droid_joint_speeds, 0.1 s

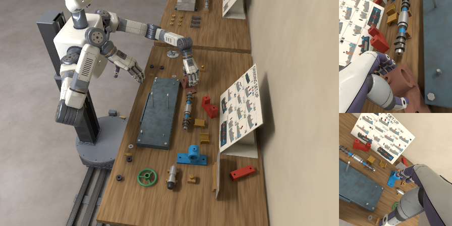R joints 92 72 -34 119 -88 115 -137, 389 -346 389, 0 0 -100, 100 0 0, 96, tips 15 -12 123, 21 106 124, 4 106 125, -13 107 122, -28 104 102. L joints 63 26 -58 82 72 -68 -15, 625 49 59, 0 0 -100, -50 87 0, 66, tips 15 -6 125, 21 -87 125, 4 -88 125, -12 -88 122, -27 -88 110. Torso joints 638. Base. Camera 691 -1220 1145, -10 67 -74, 99 14 0

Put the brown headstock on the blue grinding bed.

[0.00, 0.00, 0.00, 0.00, 0.00, 0.00, 0.00, 0.00, 0.000, 0.000, 0.000, 0.000, 0.000, 0.000, 0.000, 0.000, 0.000, 0.000, 0.000, 0.000, 0.000, 0.000, 0.000, 0.00, 0.00, 0.00, 0.00, 0.00, 0.00, 0.00, 0.36, 0.009, -0.077, 0.001, 0.000, 0.071, 0.000, 0.000, 0.059, 0.000, 0.000, 0.069, 0.000, 0.000, 0.000, 0.000, 0.000, 0.000, 0.000, 0.00]
